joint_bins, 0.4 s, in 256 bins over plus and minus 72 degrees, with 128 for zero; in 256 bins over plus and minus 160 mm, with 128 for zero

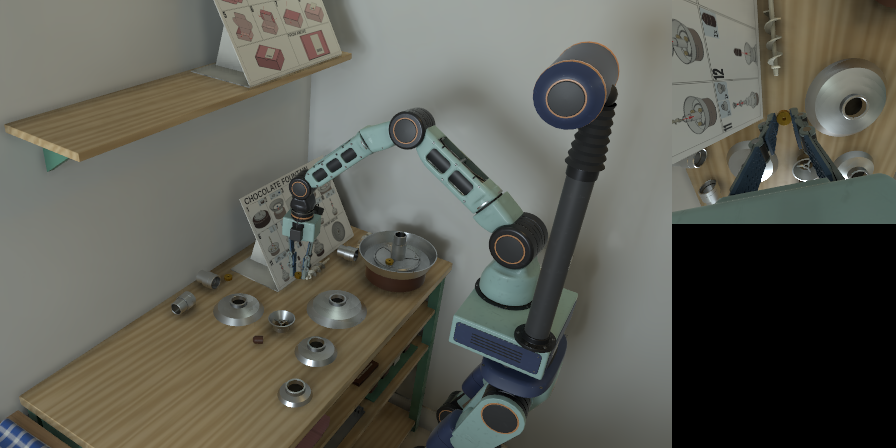R joints 4 53 11 82 -12 45 87, 614 28 867, 2 0 -100, -97 -24 -2, 24. Torso joints 399. Base. Camera -223 1291 1897, 43 -75 -50, -85 -53 6

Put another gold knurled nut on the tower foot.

134 110 134 129 129 146 120 21 128 128 128 128
